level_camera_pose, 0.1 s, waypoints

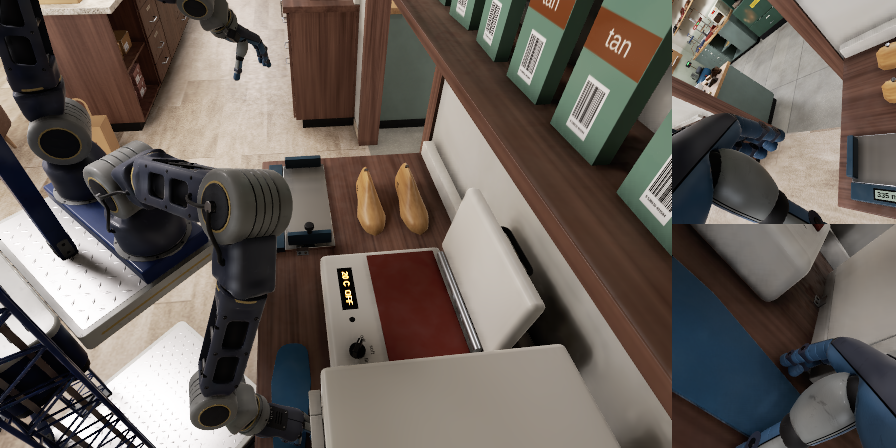R -81 835 266, 1 100 0, 100 -1 -4, 80, tips 12 -7 104, 20 86 105, 5 85 105, -8 34 55. L -201 436 969, 0 100 0, -62 0 -78, 81, tips 13 10 103, 18 -89 104, 3 -89 105, -11 -90 102. Camera 1747, 1 71 71, 100 -1 0
R480709316501600500600499496080t500500500i500500500m500500500r500500500 L450609492500600500438500422081t500500500i500500500m500500500r500500500

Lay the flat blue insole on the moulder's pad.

R480709316500600500600500498079t500501500m500501500
